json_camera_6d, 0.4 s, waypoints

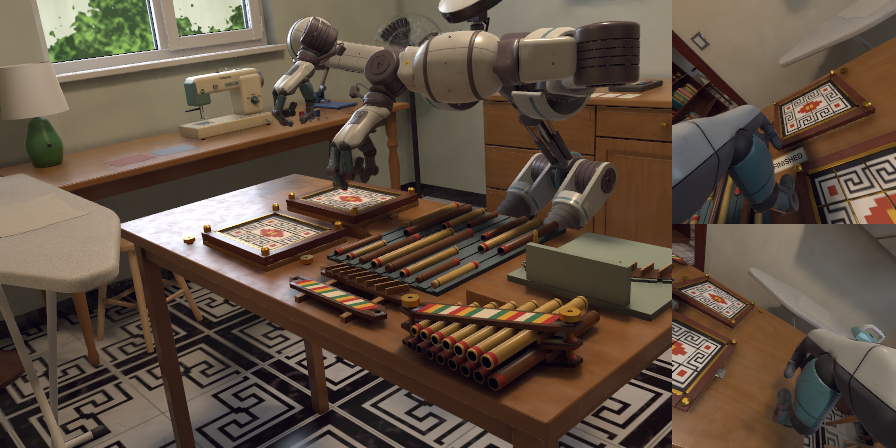R -107 -266 1783, 10 95 30, -82 25 -51, 10, tips 24 37 133, 26 80 135, 9 54 93. L 43 -85 1440, 9 95 31, 65 -29 71, 31, tips 23 -23 137, 24 -94 139, 8 -54 92. Base. Camera 1265, -10 -95 -31
{"right": {"position": [-0.107, -0.266, 1.783], "rotation": [0.559, 0.200, -0.805, -0.823, 0.247, -0.511], "gripper": 0.010, "thumb": [0.024, 0.037, 0.133], "index": [0.026, 0.080, 0.135], "middle": [0.009, 0.054, 0.093]}, "left": {"position": [0.043, -0.085, 1.440], "rotation": [-0.758, -0.133, 0.639, 0.646, -0.291, 0.705], "gripper": 0.031, "thumb": [0.023, -0.023, 0.137], "index": [0.024, -0.094, 0.139], "middle": [0.008, -0.054, 0.092]}, "base": [0.000, 0.000, 0.000]}

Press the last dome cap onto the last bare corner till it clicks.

{"right": {"position": [-0.107, -0.265, 1.784], "rotation": [0.559, 0.200, -0.805, -0.823, 0.248, -0.510], "gripper": 0.010, "thumb": [0.024, 0.036, 0.133], "index": [0.027, 0.080, 0.135], "middle": [0.009, 0.055, 0.093]}, "left": {"position": [0.115, -0.149, 1.425], "rotation": [-0.757, -0.129, 0.641, 0.646, -0.294, 0.704], "gripper": 0.038, "thumb": [0.022, -0.018, 0.143], "index": [0.022, -0.098, 0.145], "middle": [0.008, -0.055, 0.092]}, "base": [0.000, 0.000, 0.000]}
